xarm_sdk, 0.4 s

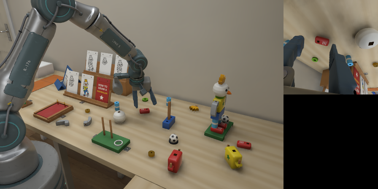R 547 216 817, 6 26 -96, -97 24 0, 72. Camera 258 -709 1329, 29 86 -43, 94 -33 -3
arm.set_servo_cartesian([547.1, 216.1, 816.8, -179.8, 15.3, -103.6])
arm.set_gripper_position(680)

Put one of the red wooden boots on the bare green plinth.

arm.set_servo_cartesian([554.4, 224.0, 784.8, -180.2, 15.5, -103.3])
arm.set_gripper_position(588)
